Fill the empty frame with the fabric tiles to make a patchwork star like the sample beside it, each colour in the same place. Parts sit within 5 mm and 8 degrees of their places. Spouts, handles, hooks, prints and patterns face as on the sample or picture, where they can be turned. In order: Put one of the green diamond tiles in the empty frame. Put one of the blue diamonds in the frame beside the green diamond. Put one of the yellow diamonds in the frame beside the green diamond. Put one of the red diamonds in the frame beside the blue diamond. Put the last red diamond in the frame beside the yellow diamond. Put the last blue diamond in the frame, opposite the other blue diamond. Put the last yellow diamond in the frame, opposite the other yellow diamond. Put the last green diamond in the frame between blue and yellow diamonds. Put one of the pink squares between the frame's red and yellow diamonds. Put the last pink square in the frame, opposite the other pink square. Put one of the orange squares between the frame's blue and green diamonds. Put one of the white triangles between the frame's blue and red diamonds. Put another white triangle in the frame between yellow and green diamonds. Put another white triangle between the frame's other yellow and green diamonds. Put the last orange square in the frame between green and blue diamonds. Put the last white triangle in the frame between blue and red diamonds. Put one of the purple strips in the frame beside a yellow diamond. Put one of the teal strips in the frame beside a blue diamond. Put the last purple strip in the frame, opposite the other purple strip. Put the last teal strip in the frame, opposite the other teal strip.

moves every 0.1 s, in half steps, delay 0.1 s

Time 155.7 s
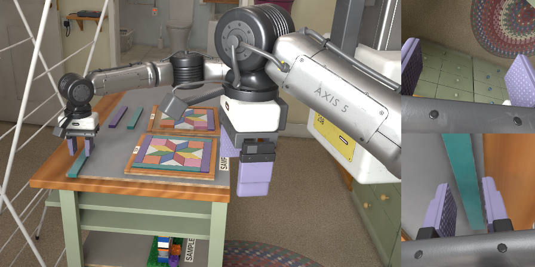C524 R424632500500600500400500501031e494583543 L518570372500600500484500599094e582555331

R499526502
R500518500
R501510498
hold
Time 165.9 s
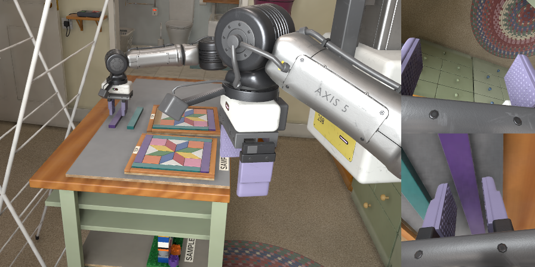C524 R434636581500600500400500506031e514582595 L518569372500600500484500599094e582555331

R499506502
hold
hold
R500500500500500500490
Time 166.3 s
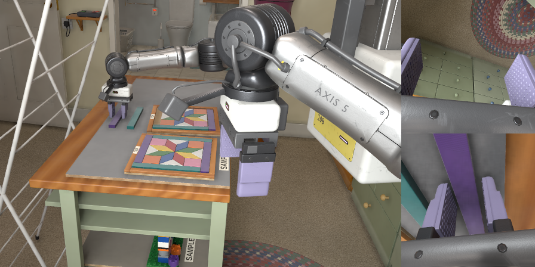C524 R434637581500600500400500506031e514582594 L518570372500600500484500599094e582555331

hold
hold
hold
hold
R500500500500500500497
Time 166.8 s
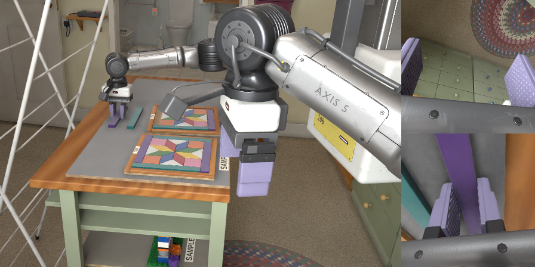C524 R434637581500600500400500506022e514582594 L518570372500600500484500599094e582555331

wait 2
R500496500500500500508
R500478500
R500456500
R500436500
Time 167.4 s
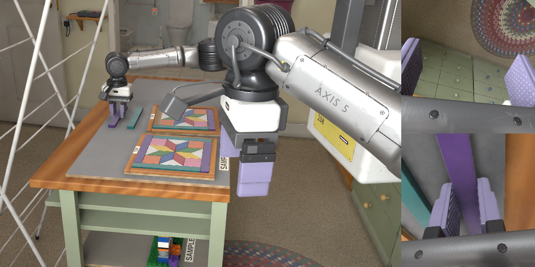C524 R434634581500600500400500506022e515581595 L518570371500600500484500599094e582555331

R502428501
R515442500500498500500
R531464501
R556480502498496499500
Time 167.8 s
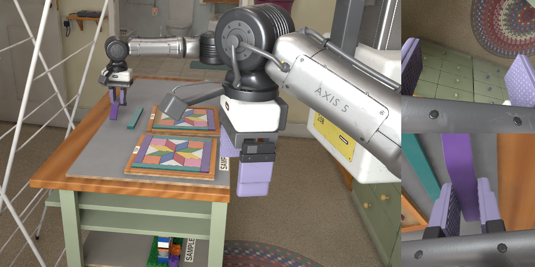C524 R436622581499600500400499506022e517576598 L518569372500600500484500599094e582555331

R576486503498496499500
R592494506501494498500e571492564
R598500506501494498500e578492562
R593508504498494499500
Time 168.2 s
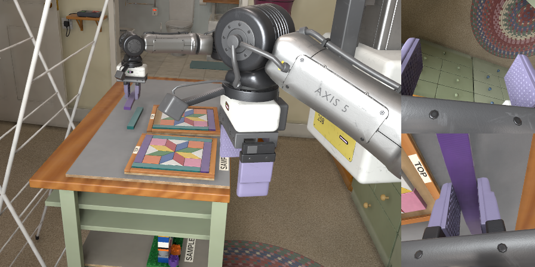C524 R452619582499600501400499502022e531575611 L518569372500600500484500599094e582555331

R582516503498494499500
R562522501
R539520501
R519514499
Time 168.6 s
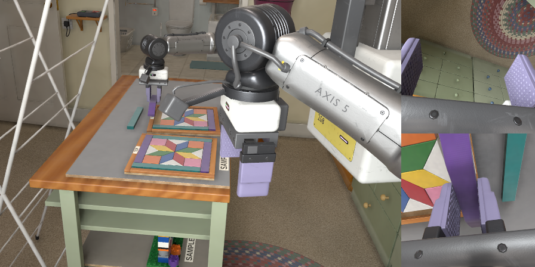C524 R467622582499600500400499499022e542576618 L518570372500600500484500599094e582555331

hold
R500500500500498500500
hold
hold
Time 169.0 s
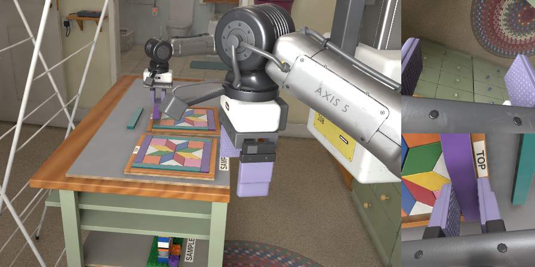C524 R469623583500600500400500499022e543576618 L518570372500600500484500599094e582555331

R500510500
R500520500
R502520501
R502514501
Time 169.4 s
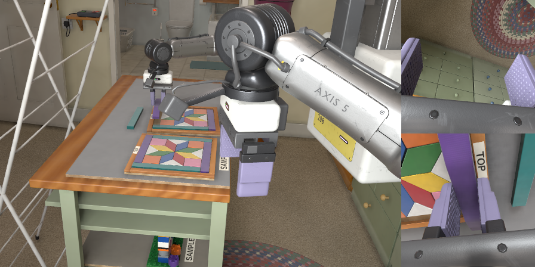C524 R469626583500600500400500499022e543577618 L518570372500600500484500599094e582555331

R502516501
R500522500
R500526500
R498526499
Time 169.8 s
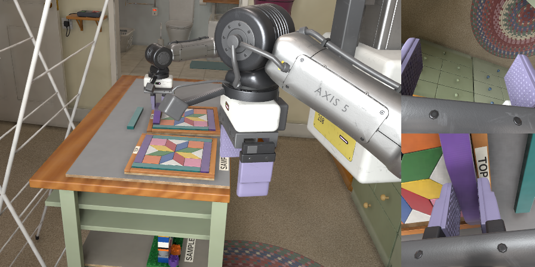C524 R469630583500600500400500499022e543578618 L518570372500600500484500599094e582555331

R500522500
R500514500
R500506500
hold
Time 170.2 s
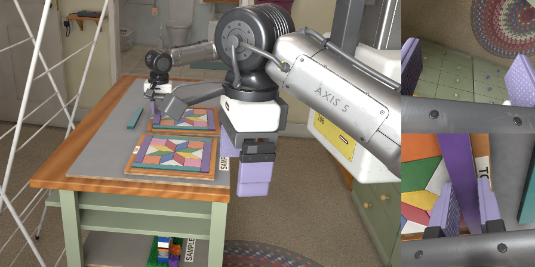C524 R469633583500600500400500499022e542579618 L518570372500600500484500599094e582555331

hold
R500500500500500500510
R500500500500500500509
hold
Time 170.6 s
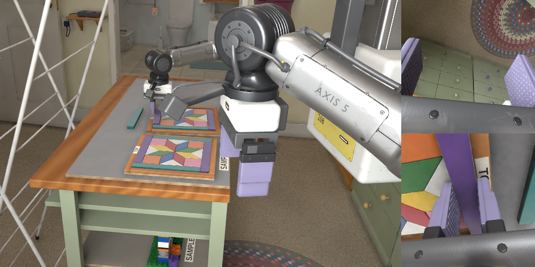C524 R469634583500600500400500499022e542579618 L518570372500600500484500599094e582555331

hold
R500498500
R500484500
R494472500
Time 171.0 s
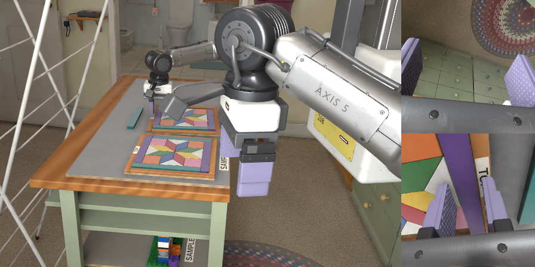C524 R469633583500600500400500499031e542578618 L518570372500600500484500599094e582555331

R460478495500504500500
R422494490500506500500e433502459
R404508485500508500500e420502447
R412514487500508500500
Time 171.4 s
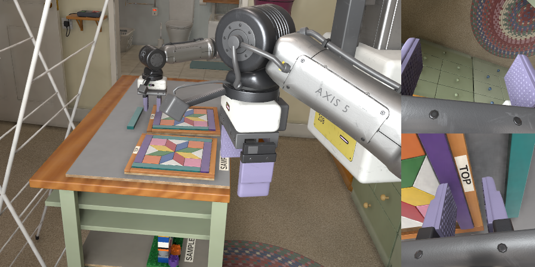C524 R459630581500600500400500501031e532578611 L518570372500600500484500599094e582555331

R448514493
hold
R499502502
hold
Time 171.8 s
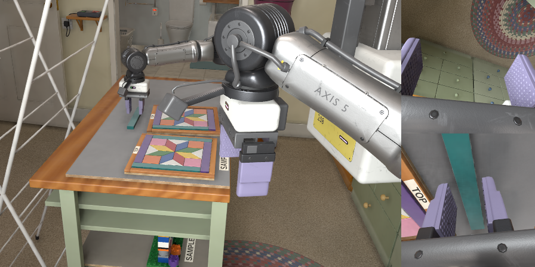C524 R449632580500600500400500504031e526579607 L518569372500600500484500599094e582555331

hold
hold
R500514500
R500524500
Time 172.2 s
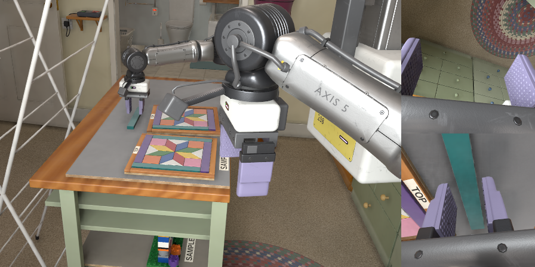C524 R449632580500600500400500504031e526579607 L518569372500600500484500599094e582555331

R499526498
R499518498
R500510500
hold
